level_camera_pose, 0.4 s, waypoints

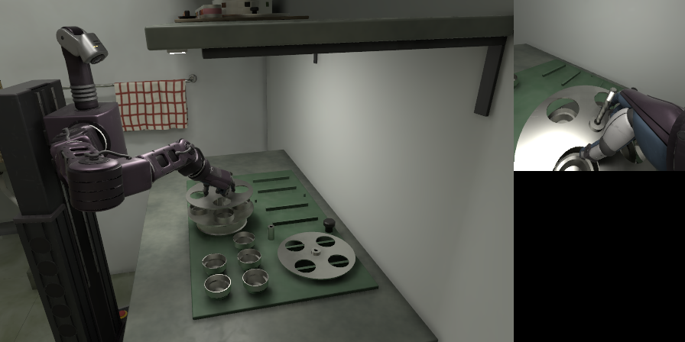R -118 458 915, -7 92 39, 98 0 19, 42, tips 12 1 105, 12 76 105, 6 37 52, -9 36 47, -19 35 43. Base. Camera 1424, -1 39 92, 100 3 0
R470614479493592539598500519042t500500500i500500500m500500500r500500500l500500500 B500500500

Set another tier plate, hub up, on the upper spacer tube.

R470614479493592538598500519046t500497500i500504500r500499500
